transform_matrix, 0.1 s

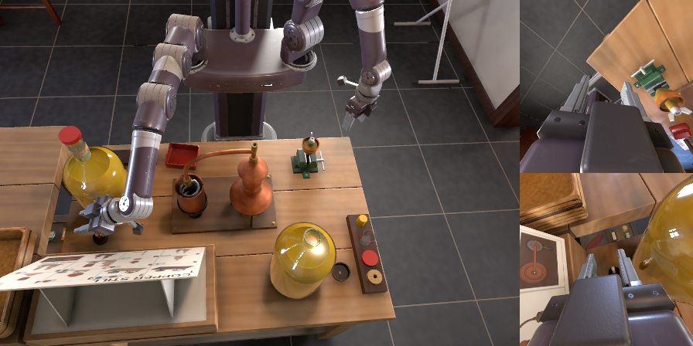R 606 -481 847, -10 -78 -62, -99 12 0, 41. L 297 355 862, 0 -1 -100, 58 -82 0, 60. Base. Camera 1039 -84 1813, -50 9 -86, 9 99 6
right matrix: -0.073 -0.993 -0.096 0.606 -0.611 0.120 -0.782 -0.481 0.788 0.001 -0.615 0.847; gripper: 0.041
left matrix: 0.818 0.575 -0.003 0.297 0.575 -0.818 -0.007 0.355 -0.006 0.004 -1.000 0.862; gripper: 0.060
base: 0.000 0.000 0.000

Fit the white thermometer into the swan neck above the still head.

right matrix: -0.073 -0.993 -0.096 0.605 -0.611 0.120 -0.782 -0.481 0.788 0.002 -0.615 0.833
left matrix: 0.818 0.576 -0.002 0.296 0.576 -0.818 -0.007 0.355 -0.006 0.005 -1.000 0.848
